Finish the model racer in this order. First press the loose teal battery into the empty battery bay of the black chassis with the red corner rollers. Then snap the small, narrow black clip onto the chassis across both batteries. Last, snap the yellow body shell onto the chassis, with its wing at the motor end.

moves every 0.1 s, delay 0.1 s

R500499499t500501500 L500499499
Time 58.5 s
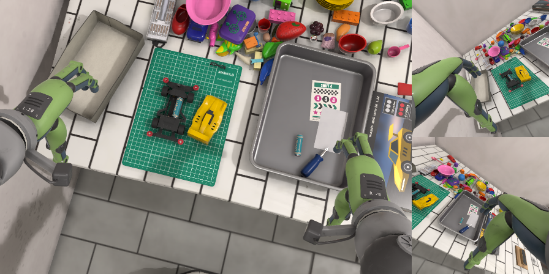C577 R554670267500600500524500597118t515472641i523610644m506610644e579554173 L448658292500600500476500403118t515527641i523390644m506390644e409553192

Rt500506502i500494500m500494500
Rt500511502i500488500m500488500
Rt500511504i500488500m500488500
Rt500512501i500488500m500488500
Rt500510500i500488500m500488500
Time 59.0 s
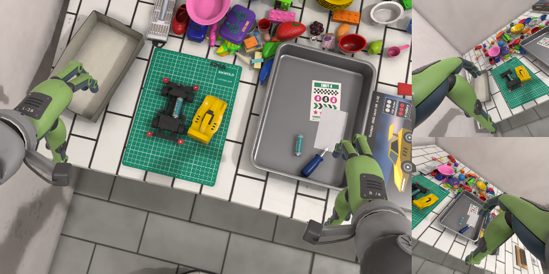C577 R554670267500600500524500597103t515482644i523599644m506600644e579554173 L448658292500600500476500403118t515527641i523390644m506390644e409553192

Rt500506498i500488500m500488500
Rt500505499i500488500m500488500
Rt500506501i500488500m500488500
Ri500488500m500488500
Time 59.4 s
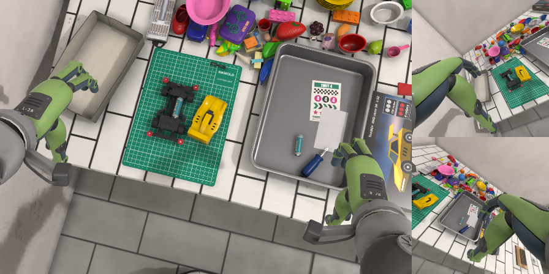C577 R554670267500600500524500597080t515490645i523585644m506585644e579554173 L448658292500600500476500403118t515527641i523390644m506390644e409553192

Rt500508499i500488500m500488500
Rt500506500i500488500m500488500
Rt500509501i500489500m500488500
Rt500512502i500495500m500495500
